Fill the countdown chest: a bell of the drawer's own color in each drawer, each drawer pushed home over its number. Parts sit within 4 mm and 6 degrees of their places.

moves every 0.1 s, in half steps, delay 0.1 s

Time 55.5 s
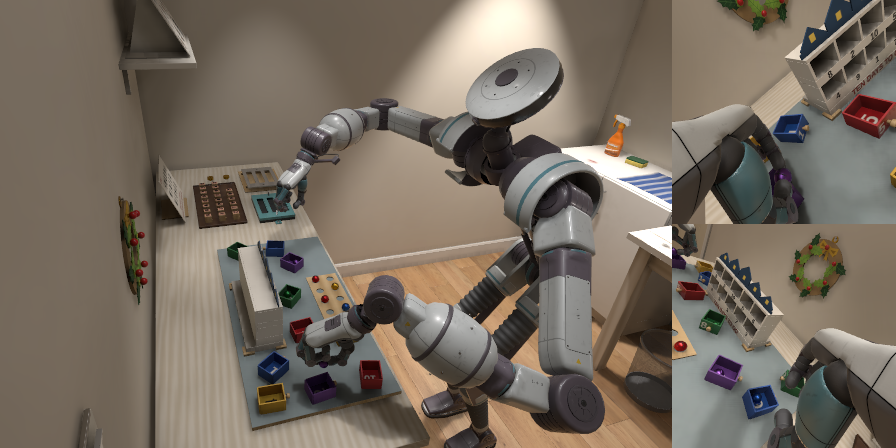C530 R469690595490599489434485426018t524532633i525585635m509555592e556641714 L501712440497600500600503506007t524462633i527426635m509444578e630702413

L495518471
L497512489
hold
hold
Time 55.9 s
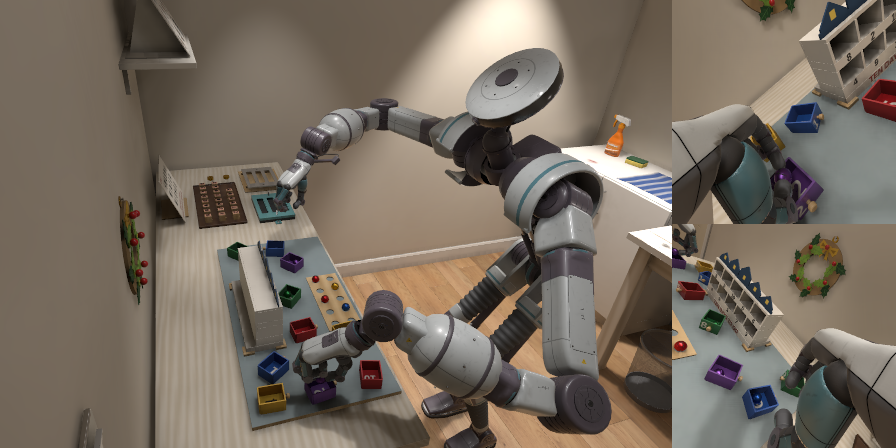C530 R469690595490599489434485426018t524532633i525585635m509555592e556641714 L500715434497600500600503506007t524462633i527426635m509444578e632701412

hold
L499504502
L499508502
L499512502
L499510502t501497499
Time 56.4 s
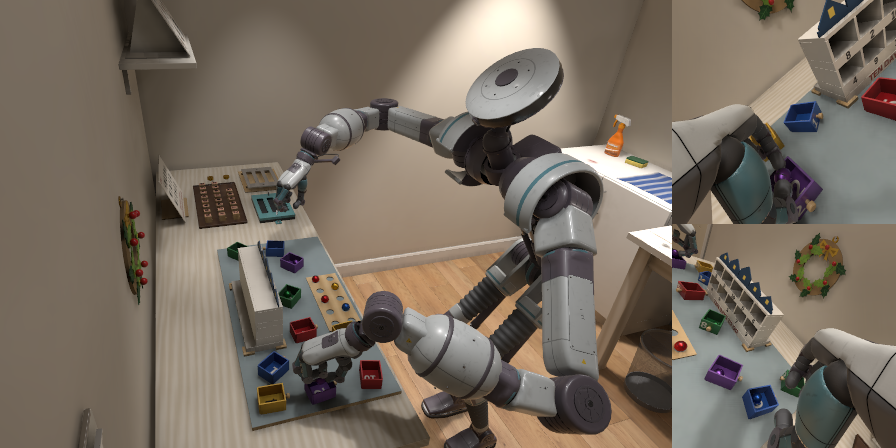C530 R469690595490599489434485426018t524532633i525585635m509555592e556641714 L500715434497600500600503506007t524462633i527426635m509444578e632701412

L499508502t500499500i500501500
L500504500t500501500i500499500
hold
Lt500501500i500499500
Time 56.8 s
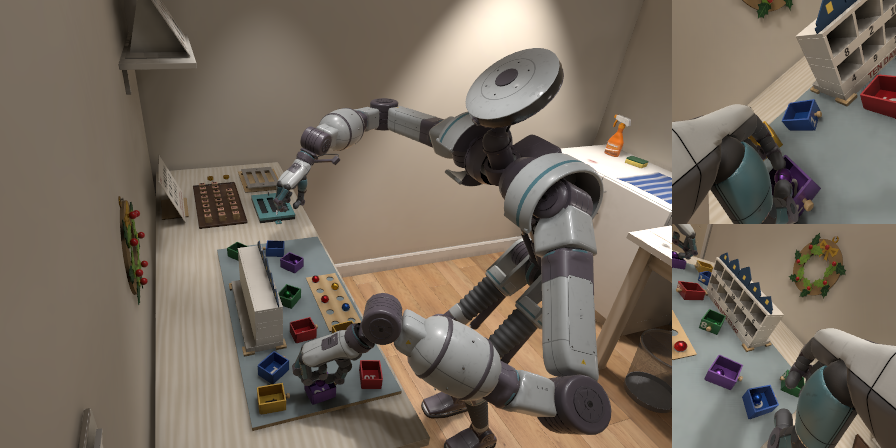C530 R469690595490599489434485426018t524532633i525585635m509555592e556641714 L500717434497600500600503506007t524462633i527425636m509444578e633702413

L500498500t500502500i500498500
Lt500504500i499494500m500501506
Lt500507500i499491500m500503509
Lt500505500m500502509
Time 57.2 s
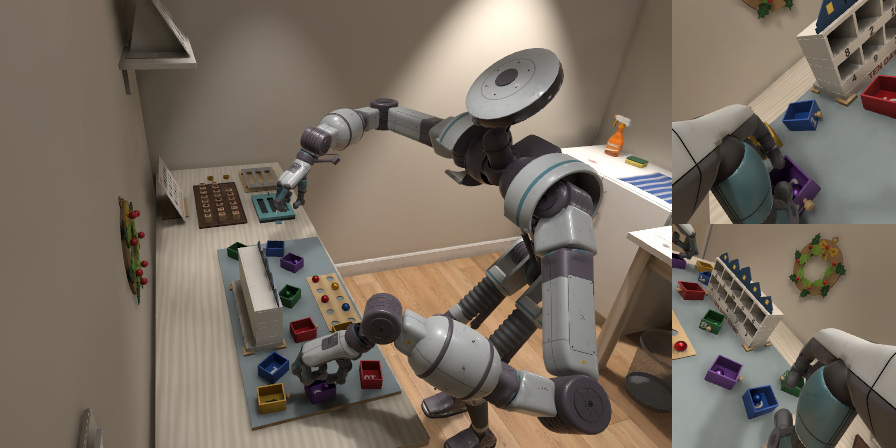C530 R469690595490599489434485426018t524532633i525585635m509555592e556641714 L500717434497600500600503506012t524465633i526421635m509445581e633702413

Lt500502500m500500508
Lm500499506
hold
L499492502
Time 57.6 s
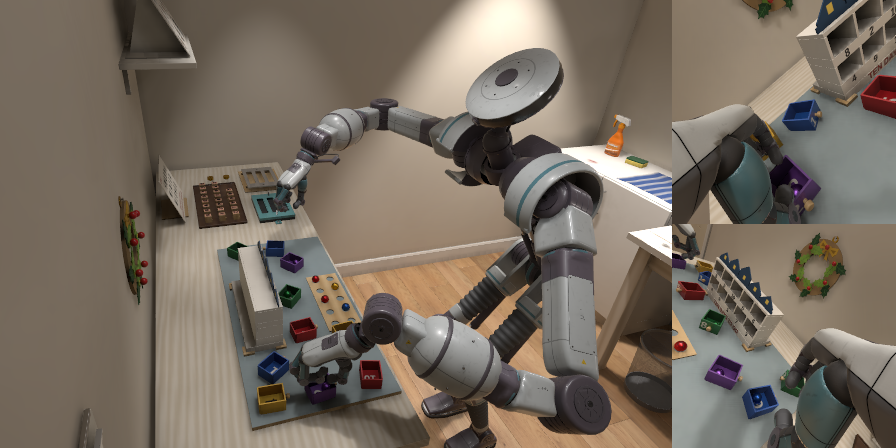C530 R469690595490599489434485426018t524532633i525585635m509555592e556641714 L500717434497600500600503506017t524468633i526415636m509446591e633702413

L501478504
L505462518500502500500
L510452541500504500500
L517454573500508500500
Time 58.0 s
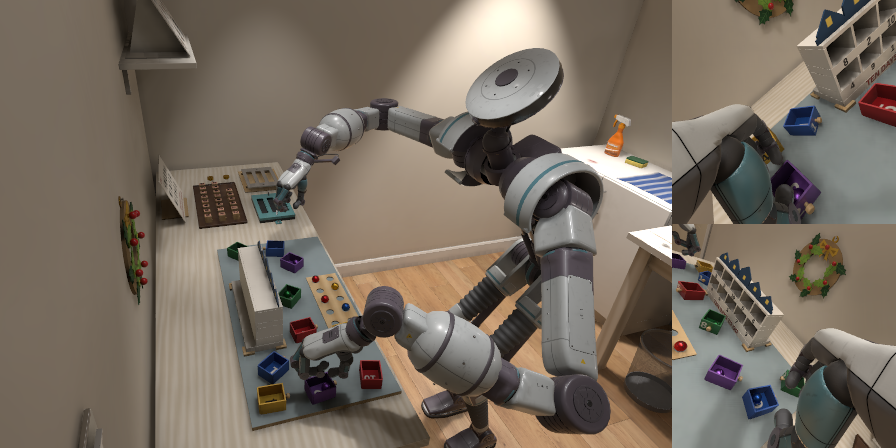C530 R469690595490599489434485426018t524532633i525585635m509555592e556641714 L501712436497600500600503505017t524468633i526415636m509446592e632701412

L523470604499510497500
L527490624499514497500
L529504633501514498500
L531514634503514499500
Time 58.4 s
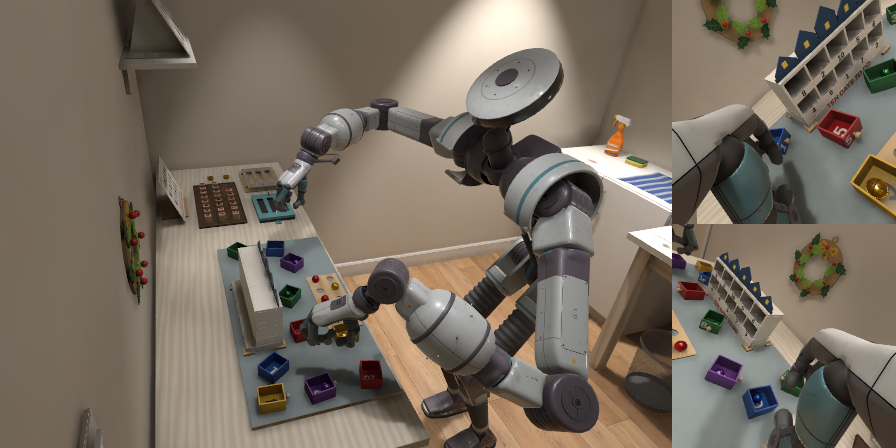C530 R469691595490599489434485426018t524532633i525585635m509555592e556641714 L505707457497600499600503498017t524468633i526415636m509446592e627702414

L531522634501514498500
L531524634500514500500
L531524634500514500500
L531522627501514498500
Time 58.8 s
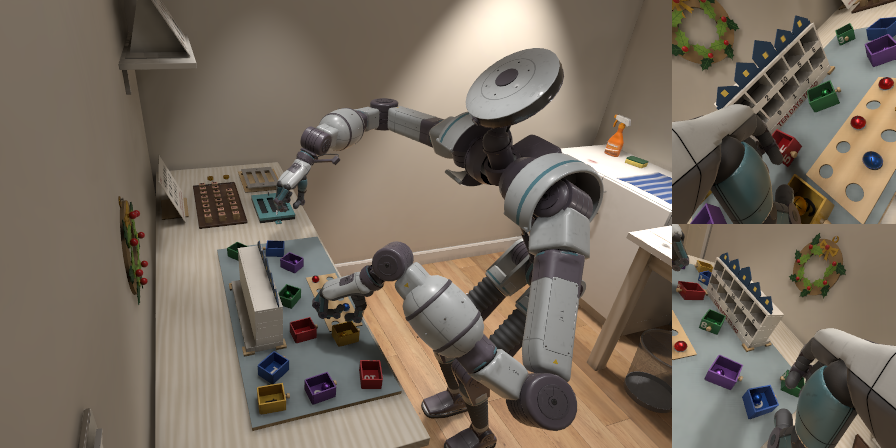C530 R469690595490599489434485426018t524532633i525585635m509555592e556641714 L511711484497600499599503489017t524468633i526415636m509446592e622709421

L529520620503512499500e464532545
L522518595503510499500
L514518561
L507514530500504500500
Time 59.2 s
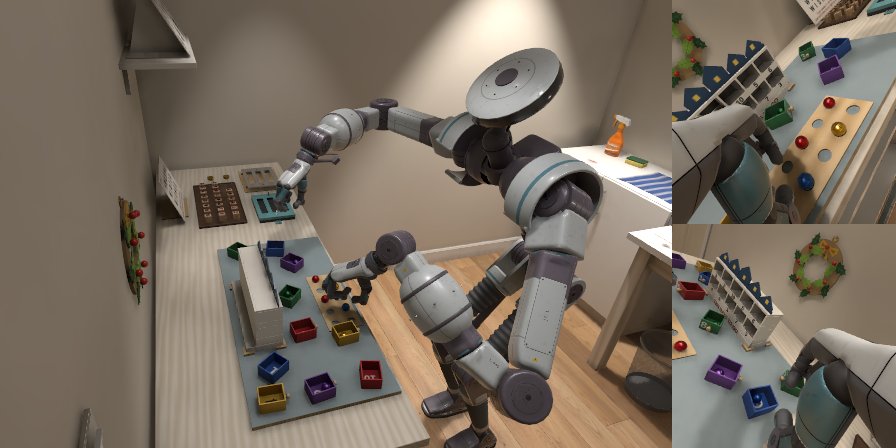C530 R469690595490599489434485426018t524532633i525585635m509555592e556641714 L516715506498600500598502481017t524468633i526415636m509446592e615716430

L503508511
L501502504
hold
hold
hold
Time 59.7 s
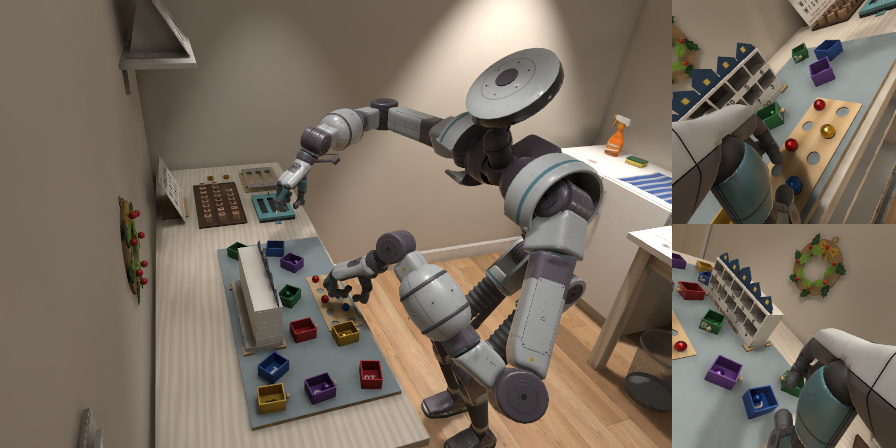C530 R469690595490599489434485426018t524532633i525585635m509555592e556641714 L517716508498600500598502480017t524468633i526415636m509446592e614718432

L501508498
L501516498
L501530498
L499536497502500501500
L501534498
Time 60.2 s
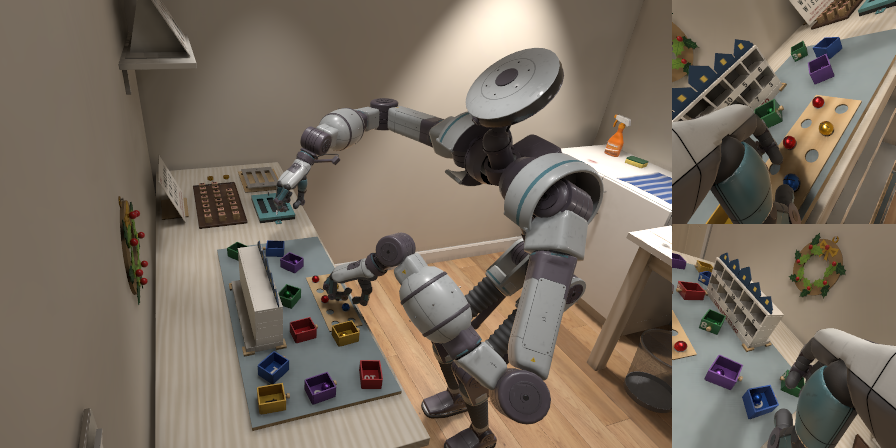C530 R469690595490599489434485426018t524532633i525585635m509555592e556641714 L517719508498600500598502480017t524468633i526415636m509446592e616719432

L501522498t500498500i500502500
L500514500t500495500i500505500
Li500505500
Li501505500
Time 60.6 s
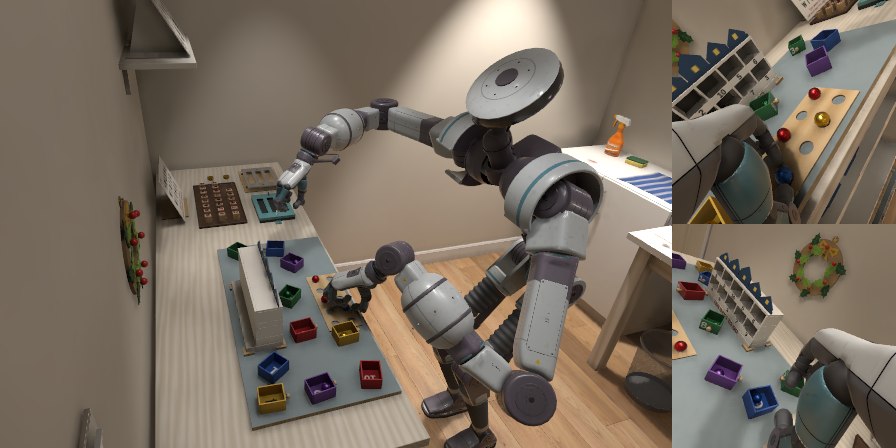C530 R469690595490599489434485426018t524532633i525585635m509555592e556641714 L517725508498600501598502480015t524467633i526417636m509446592e620720432

Li501505500
Lt500499500i501505500
Lt500498500i500505500
Lt501500500i500501500
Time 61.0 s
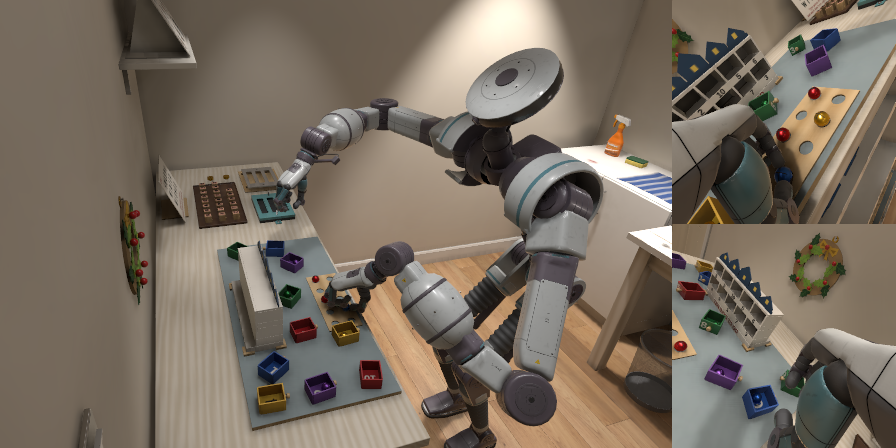C530 R469690595490599489434485426018t524532633i525585635m509555592e556641714 L517725508498600501598503480008t524463633i527424636m509446592e620720432

Lt500500499i500502499
Lt501498498i501503497m500500496
hold
Lt500495499i501504499m500500496
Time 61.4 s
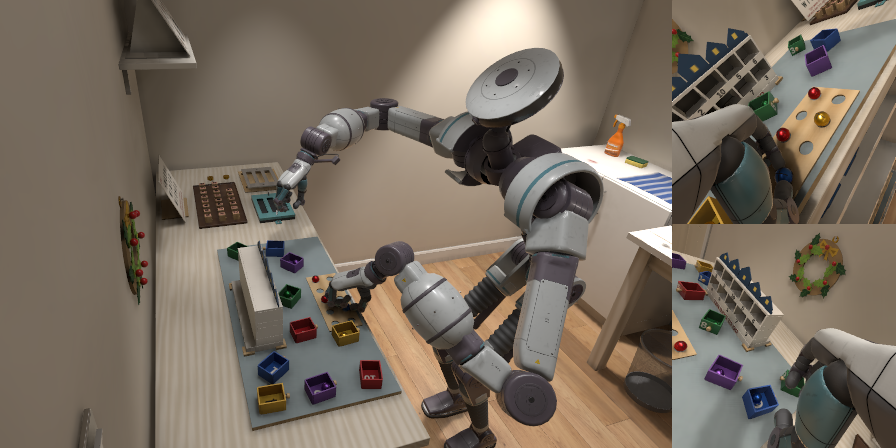C530 R469690595490599489434485426018t524532633i525585635m509555592e556641714 L517725508498600501598503480007t524463633i527426635m509446591e620720432

L500494500m500500496
L501480498m500500496
L500460487m500500496
L499440470i500504498m500500496
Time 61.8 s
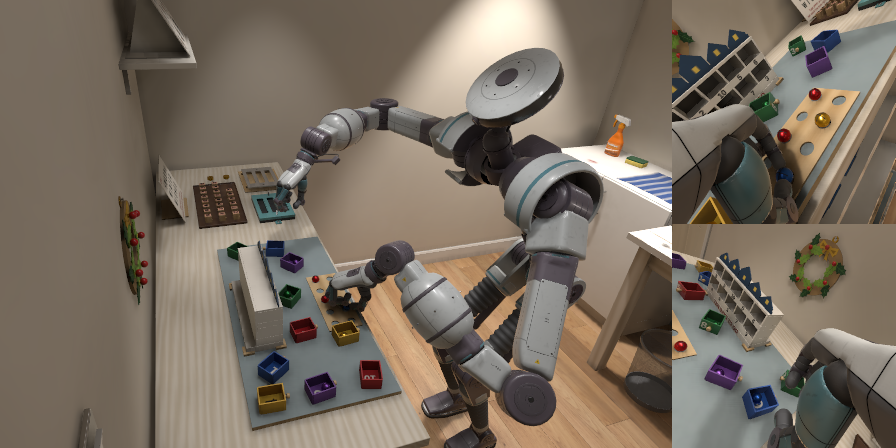C530 R469690595490599489434485426018t524532633i525585635m509555592e556641714 L517723508497600501598503480006t524462633i527426635m509446586e619720432

L498438441m500500496
L497450411
L493472384m500499497
L487488372
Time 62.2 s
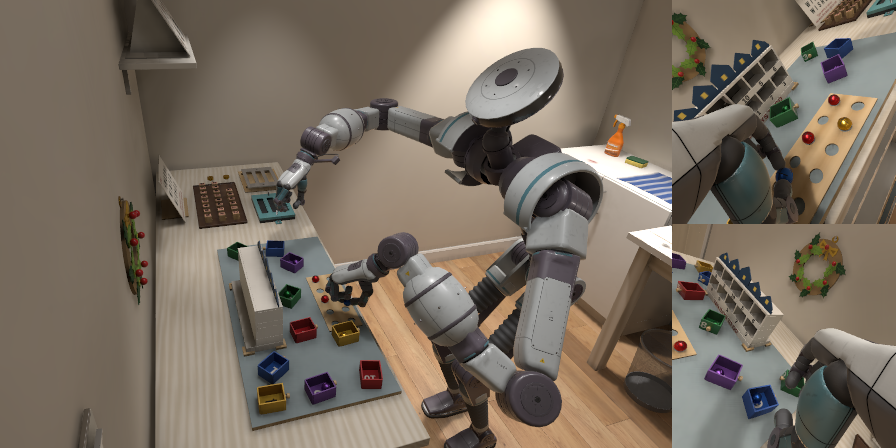C530 R469691595490599489434485426018t524532633i525585635m509555592e556641714 L517712497497600500598503480006t524462633i527426635m509446581e619713425

L470500371
L449504377
L424502391
L403502408
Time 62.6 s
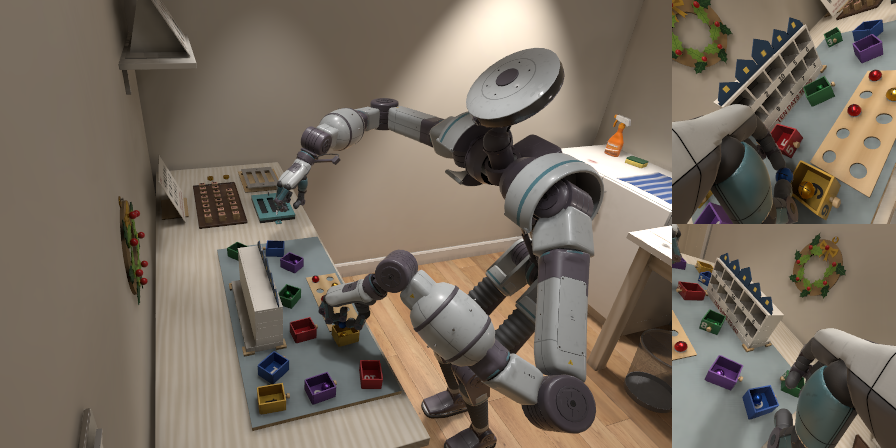C530 R469690595490599489434485426018t524532633i525585635m509555592e556641714 L511711472498600501598503480006t524462633i527426635m509445579e628705416

L389502427
L381502439
L380504449
L386508455
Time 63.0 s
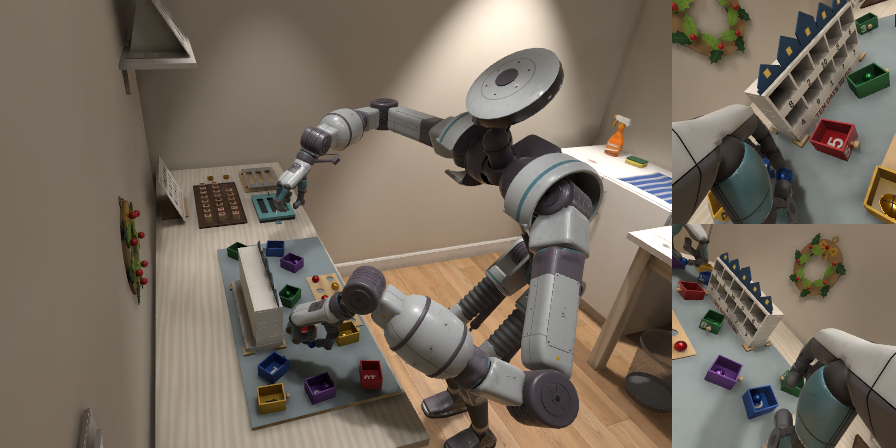C530 R469690595490599489434485426018t524532633i525585635m509555592e556641714 L491711456498600501598502480006t524462633i527426635m509445579e616702417

L410514465
L443518480
R502500501 L473516491
L490510499
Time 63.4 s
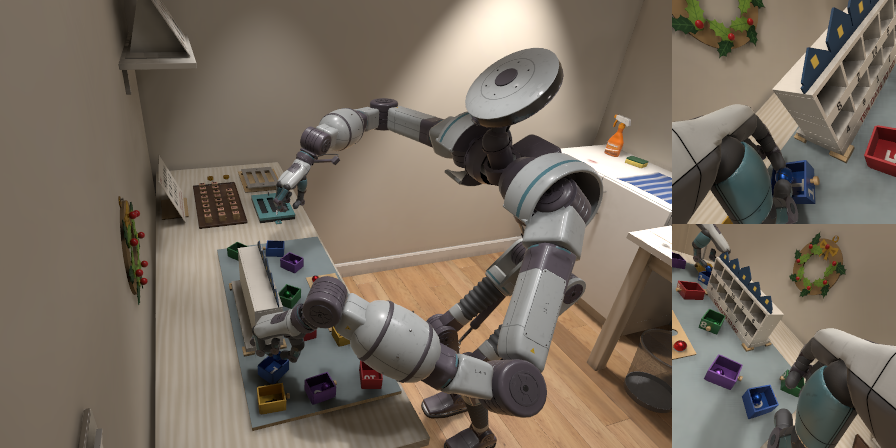C530 R469691595490599489434485426018t524532633i525585635m509555592e556641714 L473713448498600502598502480006t524462633i527426635m509445579e602700422

L496502501
L497500501497500501500
hold
hold
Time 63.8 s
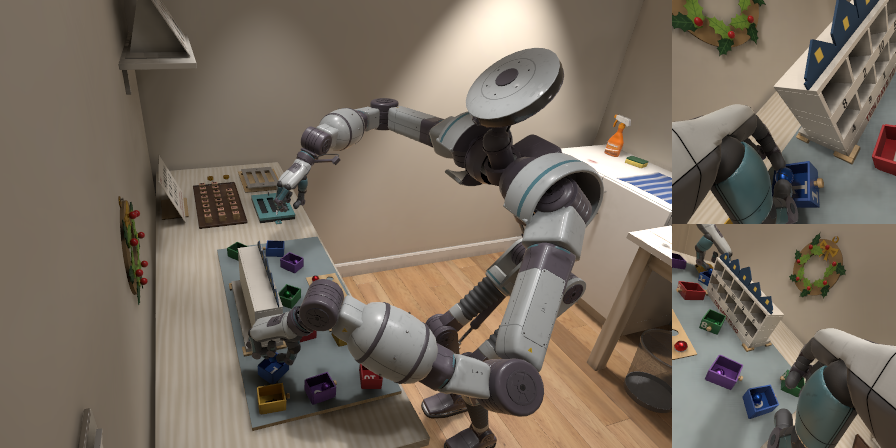C530 R469691595490599489434485426018t524532633i525585635m509555592e556641714 L471715448498600501598502480006t524462633i527426635m509445579e601700422

hold
L502506501
L502510501
L500512500
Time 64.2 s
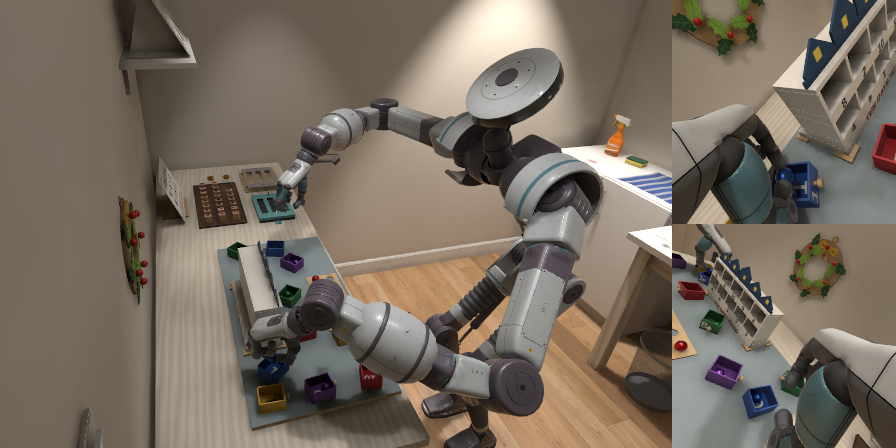C530 R469691595490599489434485426018t524532633i525585635m509555592e556641714 L471715448497600500598503480006t524462633i527426635m509445579e601700422

L500510500t500497499i500503499
L500510500500498500500t500499500i500501500
Lt500501500i500499500
hold
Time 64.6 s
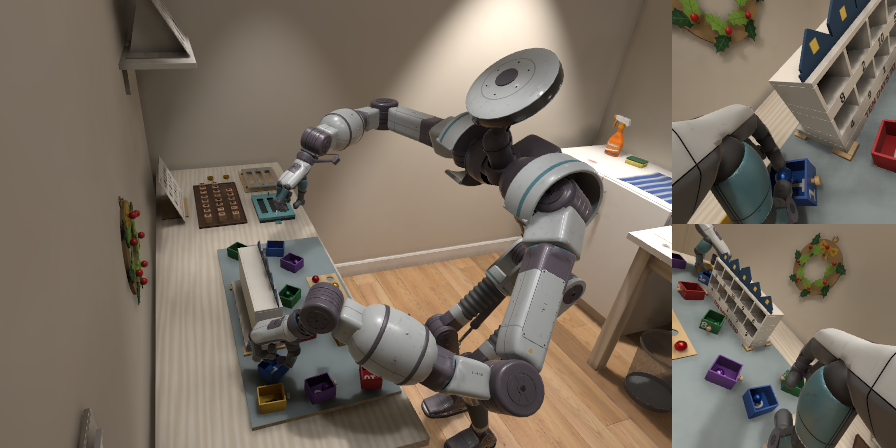C530 R469691595490599489434485426018t524532633i525585635m509555592e556641714 L471717448497600500598503481006t524462633i527426636m509445579e602701423

L500498500t500502500i500499500
Lt500502500i500497500m500500501
Lt500505500i499493500m500501507
Lt500507501i499491499m500502509
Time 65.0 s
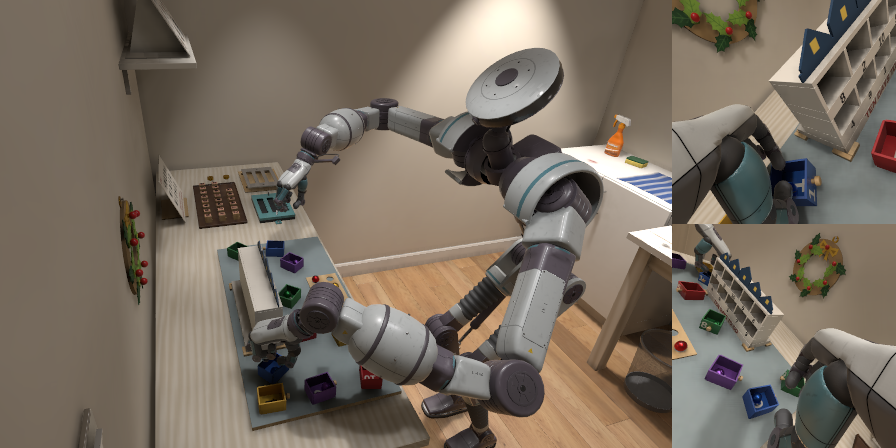C530 R469691595490599489434485426018t524532633i525585635m509555592e556641714 L471717448497600500598503481009t524464633i527424636m509445580e602701423

Lt500505500m500501509
Lt500501500m500500507
hold
hold
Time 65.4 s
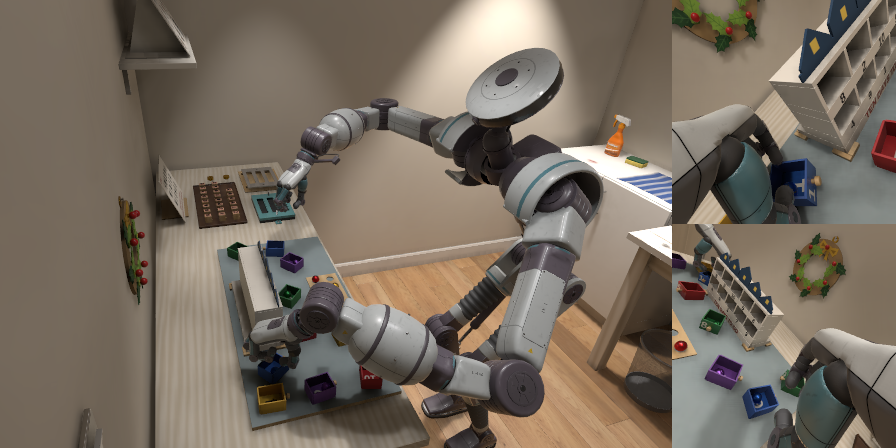C530 R469691595490599489434485426018t524532633i525585635m509555592e556641714 L471717448497600500598503481017t524469633i526416635m509446591e602701423

L500484500m499500501
L499464502
L501428503m500500501
L504402508
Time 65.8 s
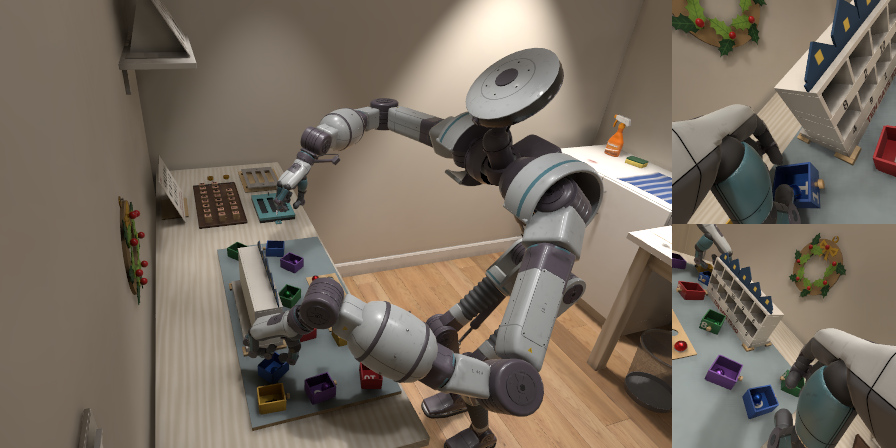C530 R469691595490599489434485426018t524532633i525585635m509555592e556641714 L471713448497600500598503481017t524468633i526416635m508446592e601700422

L506378514
L510372526
L518376543
L527390559
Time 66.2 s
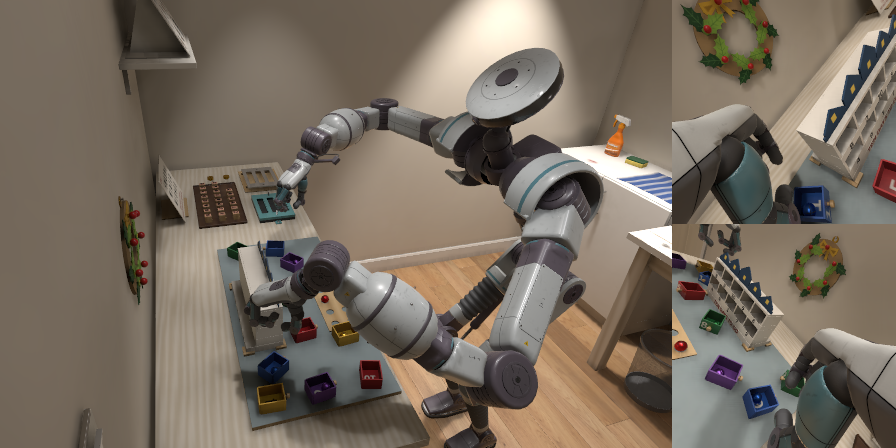C530 R469691595490599489434485426018t524532633i525585635m509555592e556641714 L472692451497600500598503481017t524468633i526416635m509446593e595693420

L536422579e472474502
L543452594500502500500
L549490608
L553516616
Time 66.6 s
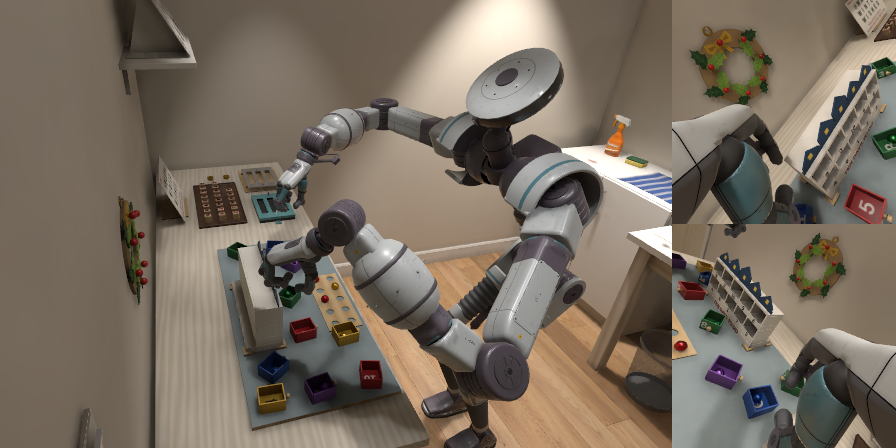C530 R469691595490599489434485426018t524532633i525585635m509555592e556641714 L479675465497600500598503480017t524468633i526416635m509446593e589687420

L553544618
L551560611
L547580603
L543590596
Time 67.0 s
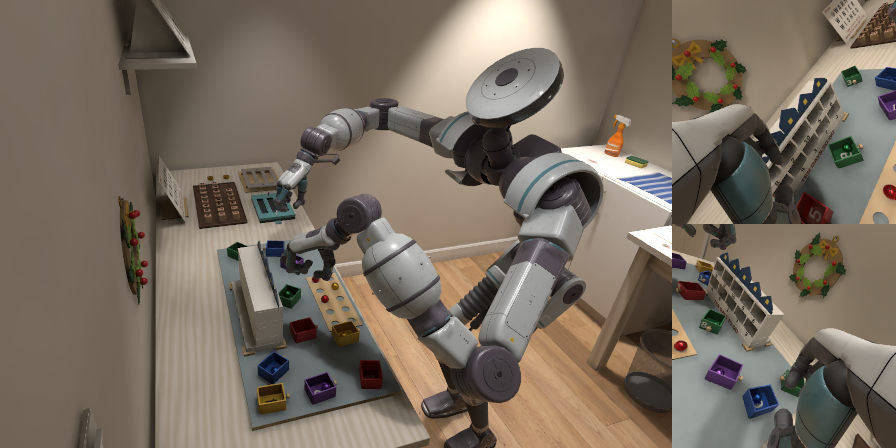C530 R469691595490599489434485426018t524532633i525585635m509555592e556641714 L490683491496600500598504480017t524468633i526416635m509446593e589695426

L541598589
L538600586
L534600576
L530592564
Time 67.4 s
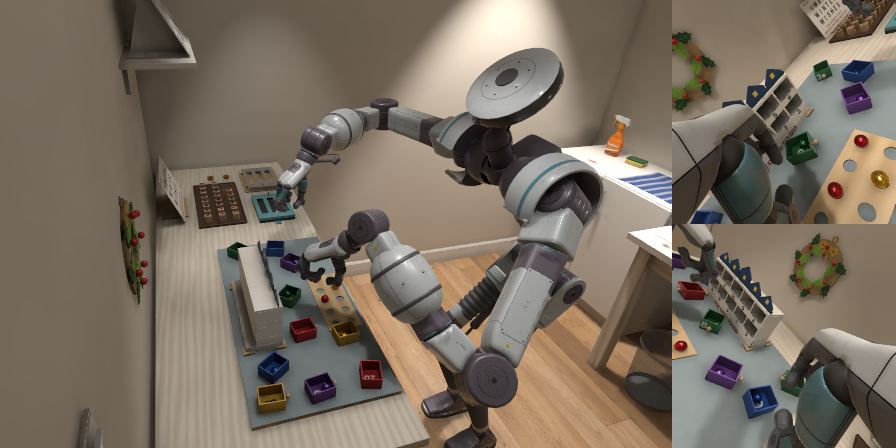C530 R469691595490599489434485426018t524532633i525585635m509555592e556641714 L498703508497600500598503480017t524468633i526416635m509446593e594707433

L520570542
L510546520
L504524508
hold
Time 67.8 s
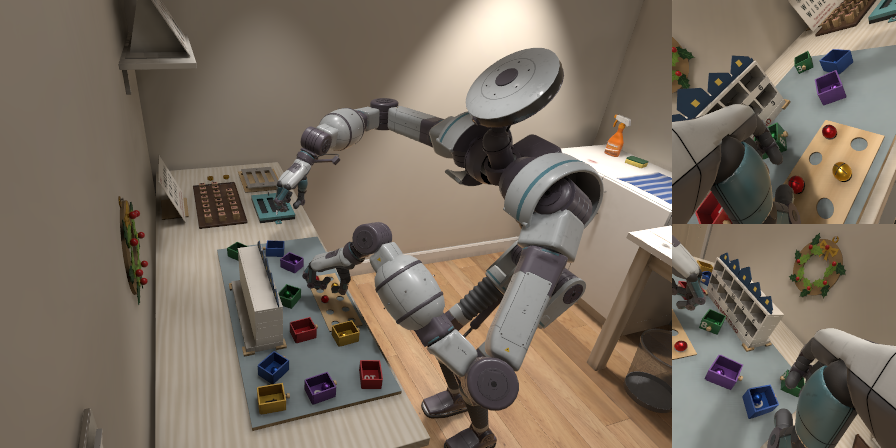C530 R469690595490599489434485426018t524532633i525585635m509555592e556641714 L502716516497600500598503480017t524468633i526416635m509446593e599715438

L500502500
hold
hold
L500508500
L500516500
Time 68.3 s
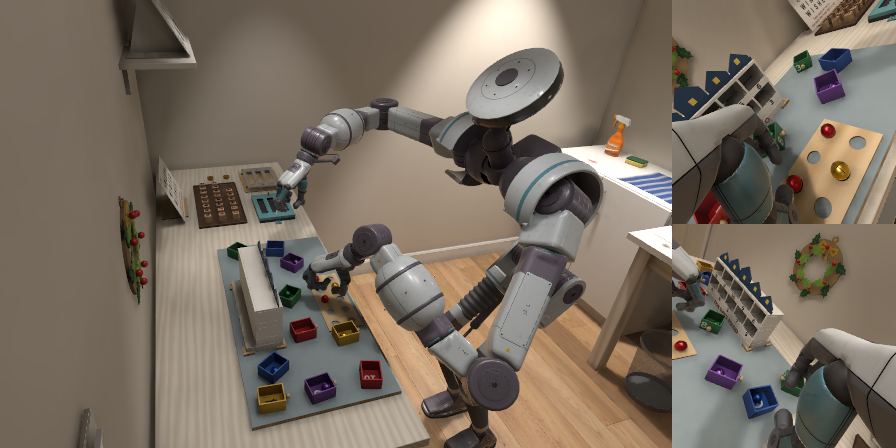C530 R469691595490599489434485426018t524532633i525585635m509555592e556641714 L502717516497600500598503480017t524468633i526416635m509446593e600716438

L497530501501502498500
L497536501
L498534499
L500522500t500498500i500501501
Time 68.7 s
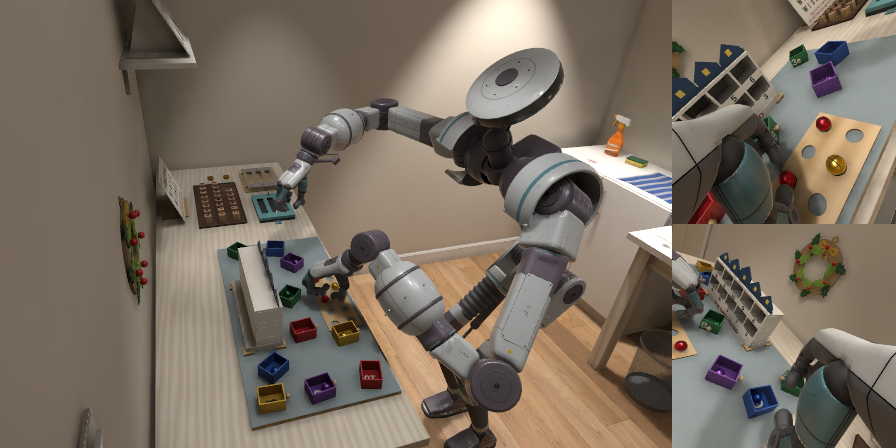C530 R469691595490599489434485426018t524532633i525585635m509555592e556641714 L502723516498600500598502479017t524468633i526416635m509446593e602717438

L500512500t500495500i500504501
Li500505500
L500502500i500505500
Li501505500
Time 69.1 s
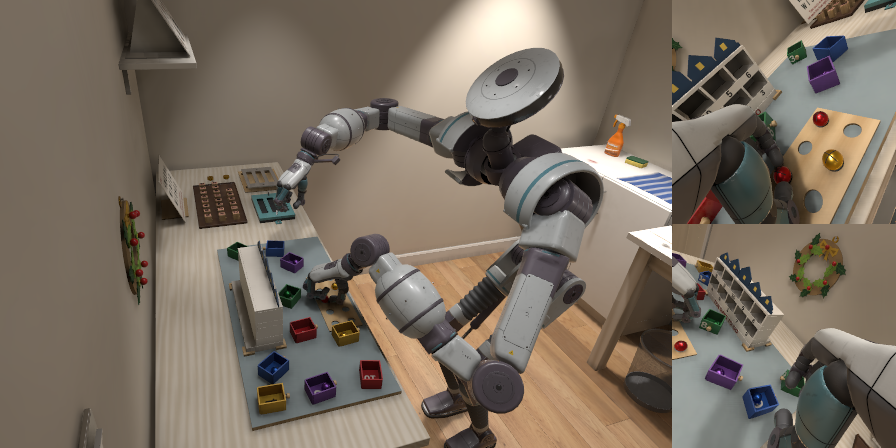C530 R469691595490599489434485426018t524532633i525585635m509555592e556641714 L502725516498600500598502479011t524464633i526420635m509446593e603718438

Lt500499500i500505500
Lt500498500i501505500
Lt500502500i500501500
Lt500500499i500502499m500500499
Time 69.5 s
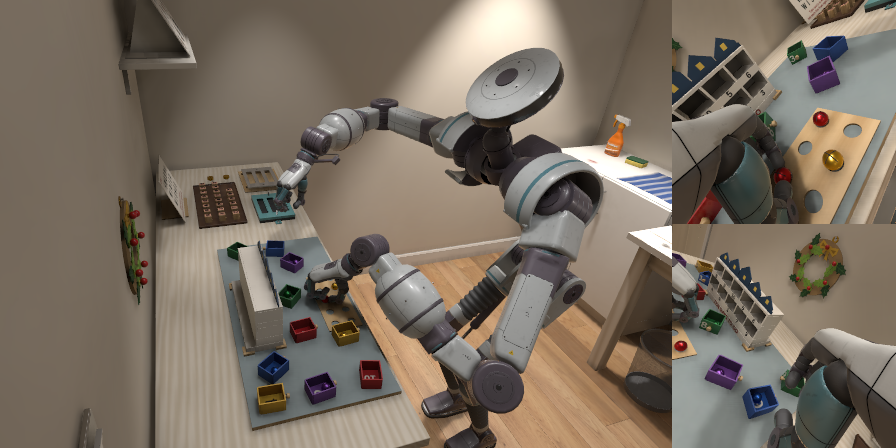C530 R469691595490599489434485426018t524532633i525585635m509555592e556641714 L502725516498600500598502479007t524463634i526424636m509446593e603718438

Lt501497498i501503498m500501496
hold
Lt501495499i501504499m500500496
L501494498m500500496
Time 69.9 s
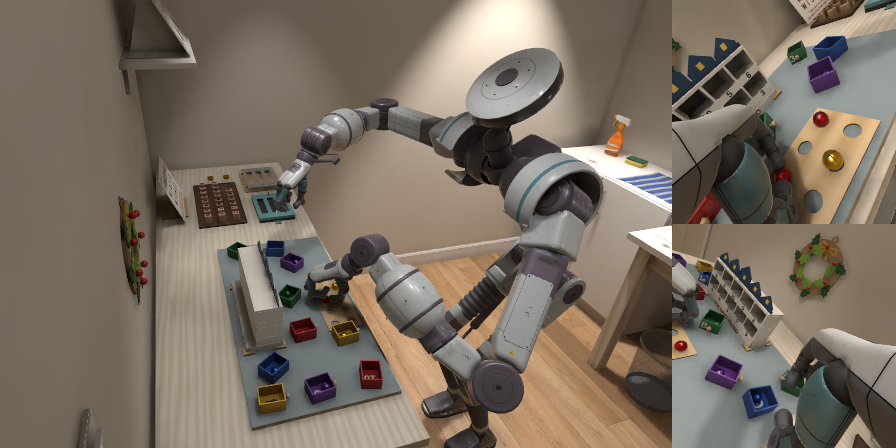C530 R469691595490599489434485426018t524532633i525585635m509555592e556641714 L502725516498600500598502479006t524462632i527425635m509447589e603718438

L502480494m500500496
L509460478t500496499i500504499m500500496e497478478
L520442450i500505498m500500496e510466457
L532438420t500495498m500500496e535458438
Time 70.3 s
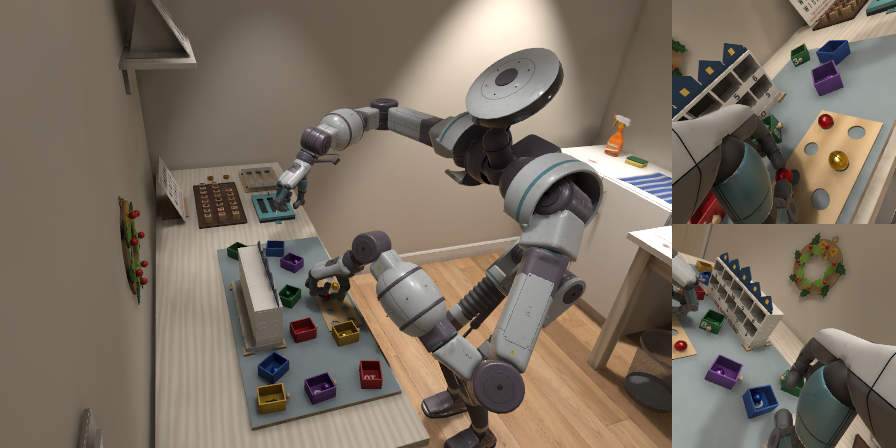C530 R469691595490599489434485426018t524532633i525585635m509555592e556641714 L503720514498600500598502479005t524462633i527426636m509446584e603717437

L542444394e559456427
L549456381501498498500m500499497e581452419
L550468375
L550480375
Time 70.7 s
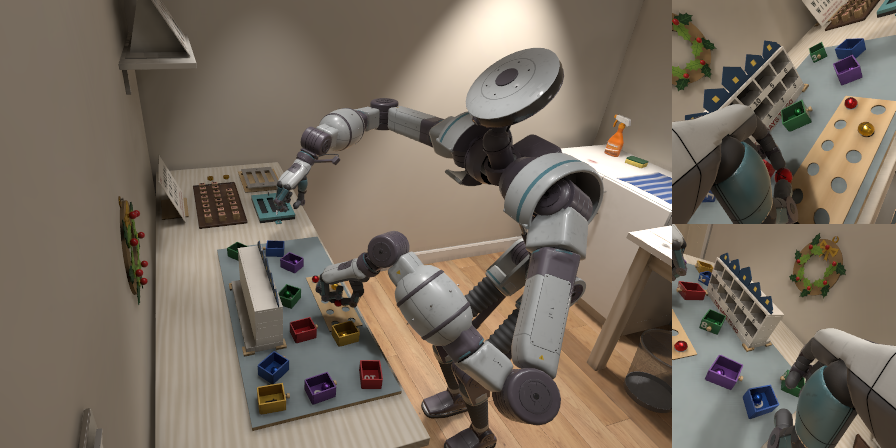C530 R469691595490599489434485426018t524532633i525585635m509555592e556641714 L511709493497600500598503480006t524462633i527426636m509446580e613708423

L551490374m500498499
L552502372
L552512372500498500500
L549520379
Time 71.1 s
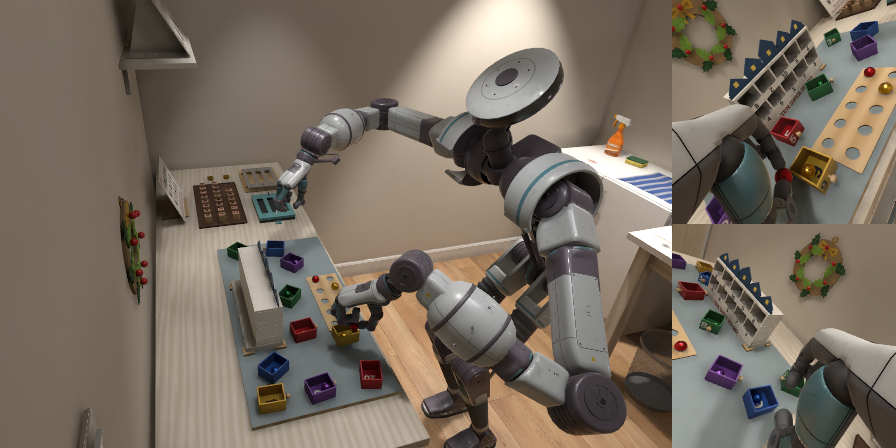C530 R469691595490599489434485426018t524532633i525585635m509555592e556641714 L522707468498600500598502480007t524462633i527426636m509444579e636696409

L546528389
L534530412
L522528446
L510522474
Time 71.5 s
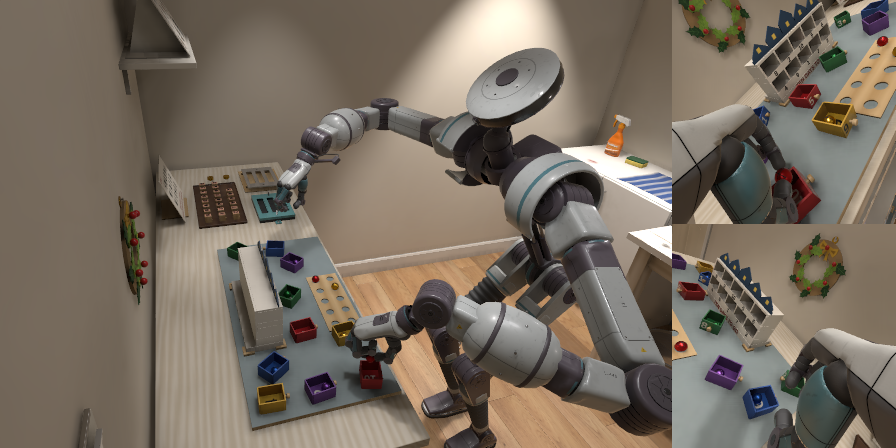C530 R469690595490599489434485426018t524532633i525585635m509555592e556641714 L530712448497600500598503480007t524462633i527426636m509444579e659682401

hold
L501504496
hold
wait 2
L497506501
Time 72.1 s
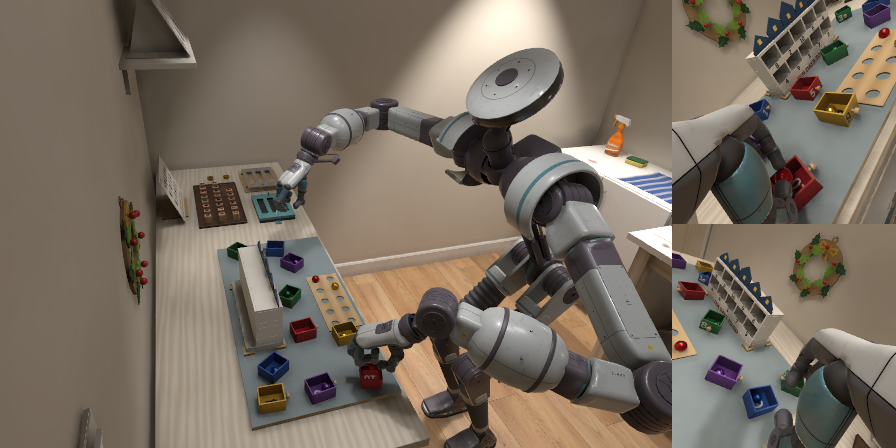C530 R469691595490599489434485426018t524532633i525585635m509555592e556641714 L531714445497600500598503480007t524462633i527426636m509444579e663680400

L497510501
L497512501
L500508500t501497499i501503499
L500506500500502500500t500499500i500501500
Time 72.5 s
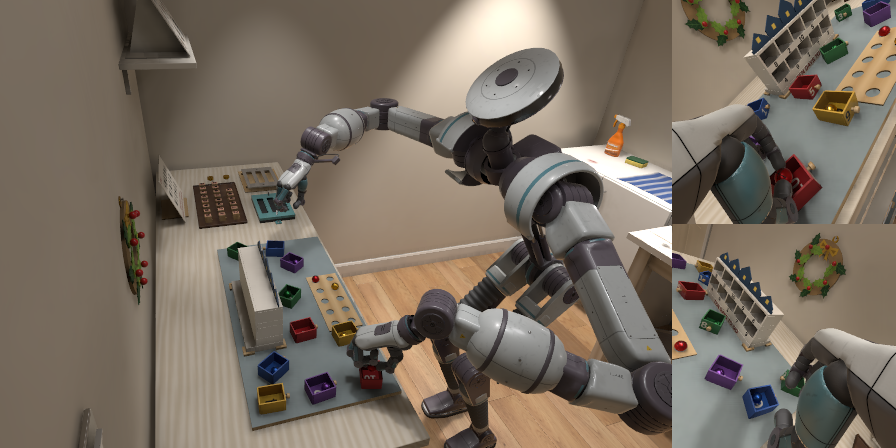C530 R469691595490599489434485426018t524532633i525585635m509555592e556641714 L530716445497600500598502480007t524462633i527426636m509444579e662681401

L500504500t500501500i500499500
hold
L500498500t500501500i500499500
Lt500502500i500498500m500500501
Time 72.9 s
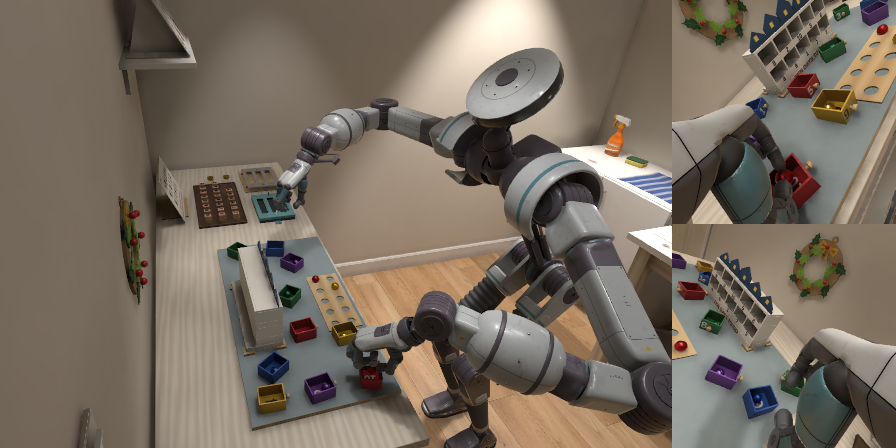C530 R469691595490599489434485426018t524532633i525585635m509555592e556641714 L530717446498600500598502479008t524463633i527425636m509444579e663681401

Lt500505500i499493500m500501506
Lt500508501i499491499m500500507
Lt500505500m500500507
Lt500501500m500500507
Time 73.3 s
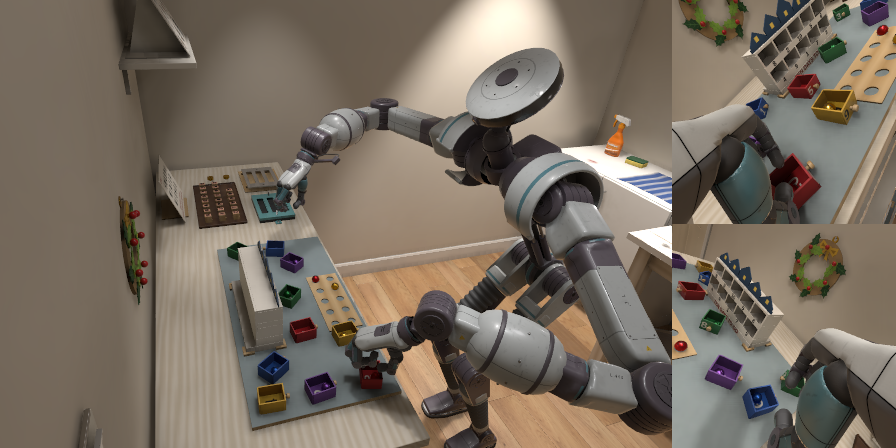C530 R469691595490599489434485426018t524532633i525585635m509555592e556641714 L530717446497600500598502479015t524467633i526419635m509445584e663681401

Lm500501506
Lm500501505
L499494502
L499480504
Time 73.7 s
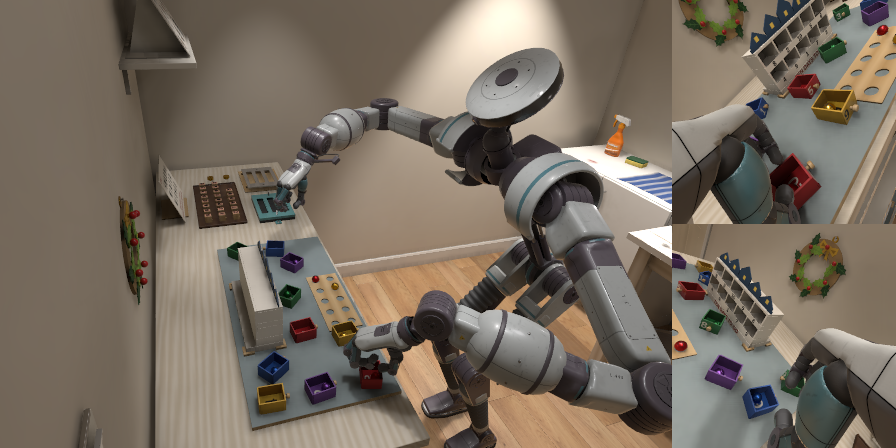C530 R469691595490599489434485426018t524532633i525585635m509555592e556641714 L530717446497600500598502479017t524468633i526416635m509445591e663681401

L494464519
L488452543
L480454575
L473466605
